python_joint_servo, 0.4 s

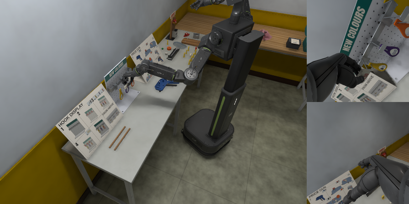R joints 120 45 -83 134 -112 70 -36, 432 -7 553, 28 79 -54, 92 -37 -7, 81, tips 13 -10 103, 18 89 104, 3 90 105, -11 90 102, -24 88 86. L joints -40 56 65 83 52 -55 -20, 276 783 263, -6 43 -90, -91 -40 -13, 6, tips 13 -30 104, 19 -49 105, 6 -49 105, -9 -36 47, -18 -35 43. Torso joints 821. Base. Camera -675 1319 1154, 55 -45 -70, -63 -77 0
right.servo_j([2.100, 0.788, -1.445, 2.332, -1.949, 1.219, -0.622])
right.gripper.move(0.081)
right.move_thumb(0.013, -0.010, 0.103)
right.move_index(0.018, 0.089, 0.104)
right.move_middle(0.003, 0.090, 0.105)
right.move_ring(-0.011, 0.090, 0.102)
right.move_little(-0.024, 0.088, 0.086)
left.servo_j([-0.706, 0.979, 1.131, 1.446, 0.904, -0.955, -0.343])
left.gripper.move(0.006)
left.move_thumb(0.013, -0.030, 0.104)
left.move_index(0.019, -0.049, 0.105)
left.move_middle(0.006, -0.049, 0.105)
left.move_ring(-0.009, -0.036, 0.047)
left.move_little(-0.018, -0.035, 0.043)
torso.move(0.821)
base.move(0.000, 0.000, 0.000)

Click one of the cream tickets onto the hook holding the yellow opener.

right.servo_j([2.101, 0.789, -1.444, 2.333, -1.947, 1.219, -0.621])
left.servo_j([-0.673, 1.027, 1.070, 1.417, 0.853, -0.935, -0.280])
left.gripper.move(0.000)
left.move_thumb(0.014, -0.041, 0.100)
left.move_index(0.019, -0.042, 0.102)
left.move_middle(0.005, -0.045, 0.103)
left.move_little(-0.018, -0.034, 0.043)
